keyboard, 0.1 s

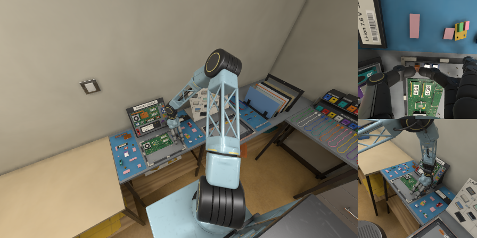R -48 909 716, 0 100 0, 47 0 -88, 6, tips 0 -16 158, 30 113 166, 0 13 161, -30 113 166. Base. Camera 934, 0 72 69, 100 0 0

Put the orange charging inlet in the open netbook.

> a1 f2 x6
